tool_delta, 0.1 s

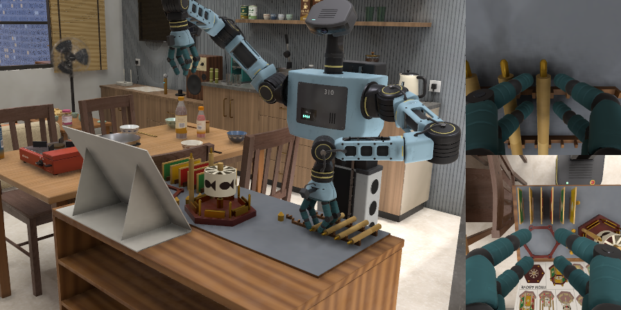R -157 171 1759, 12 98 13, 73 0 -69, 24, tips 19 -20 131, 19 20 131, -19 20 131, -19 -20 131. L 251 561 1370, -1 100 0, -72 -1 69, 22, tips 19 19 131, 19 -19 131, -19 -19 131, -19 19 131. Base. Camera 590, 0 25 97, 100 -2 0

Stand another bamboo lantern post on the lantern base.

R500500500i500500500m500500500r500501500 L498500500500500500491t500495500i500504500m500504500r500496500 B500500500
